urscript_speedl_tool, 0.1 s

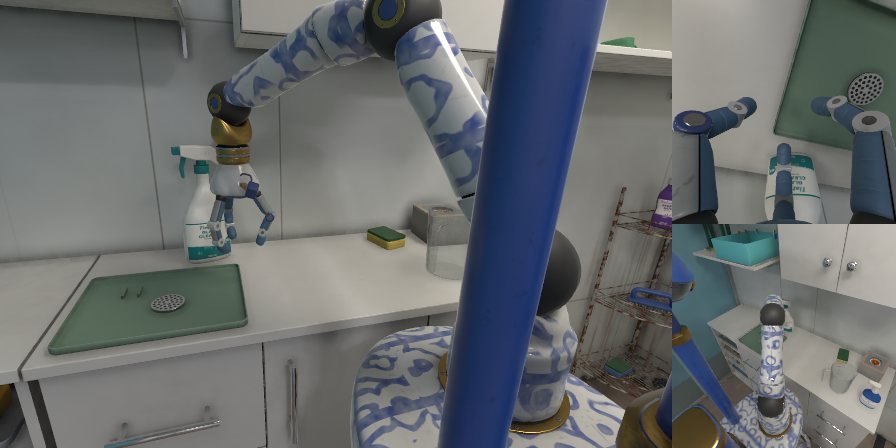R -183 259 675, 1 100 0, -100 1 -5, 64, tips 0 -41 147, 35 20 147, -34 20 147. Base. Camera 368, 1 32 95, 100 -3 0

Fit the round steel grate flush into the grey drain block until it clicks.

speedl(in_tool([0.119, 0.198, 0.044, 0.00, 0.00, 0.00]), a=5)
rq_move(139)
set_thumb([0.000, 0.000, 0.000])
set_index([0.000, 0.000, 0.000])
set_middle([0.000, 0.000, 0.000])
set_base([0.000, 0.000, 0.00])
